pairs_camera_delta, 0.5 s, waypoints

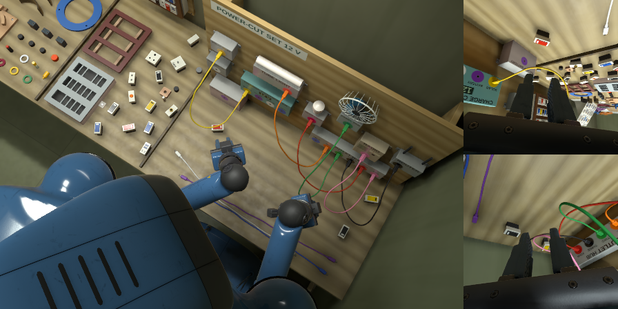R 248 171 1368, 39 7 92, -23 -96 17, 28. L -26 -34 1389, -16 -43 89, -97 21 -7, 24. Base. Camera 1530, -1 -27 -96

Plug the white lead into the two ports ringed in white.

R: position x=-48 y=+93 z=+55 rotation rx=-6.0 ry=+16.7 rz=+28.3 | L: position x=-100 y=+20 z=+90 rotation rx=+1.7 ry=-6.1 rz=-20.6
